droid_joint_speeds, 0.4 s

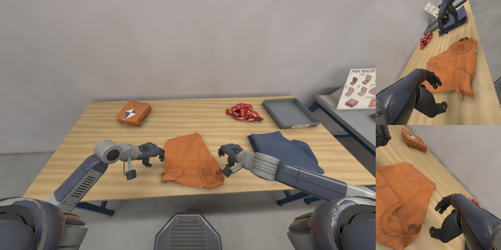R joints 77 72 -121 128 23 -51 56, 383 -179 937, 7 2 -100, 95 31 7, 42, tips 15 18 124, 24 75 125, 6 75 125, -10 40 66, -21 39 59. L joints 85 46 -101 117 62 -66 -25, 377 156 931, 2 -3 -100, -58 81 -4, 42, tips 15 -19 124, 24 -75 126, 6 -75 125, -10 -40 66, -22 -39 59. Torso joints 646. Base. Head 0 49. Camera 110 0 1504, 66 0 -75, 0 -100 0

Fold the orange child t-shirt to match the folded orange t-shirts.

[-0.40, 0.36, 0.22, -0.47, 0.68, 0.39, -0.27, 0.57, 0.000, 0.000, 0.000, 0.000, 0.000, 0.000, 0.000, 0.000, 0.000, 0.000, 0.000, 0.000, 0.000, 0.000, 0.000, -0.42, 0.04, 0.48, -0.35, -0.03, -0.08, 0.20, 0.56, 0.000, 0.000, 0.000, 0.000, 0.000, 0.000, 0.000, 0.000, 0.000, 0.000, 0.000, 0.000, 0.000, 0.000, 0.000, 0.001, 0.000, 0.000, 0.000, 0.00, 0.00]
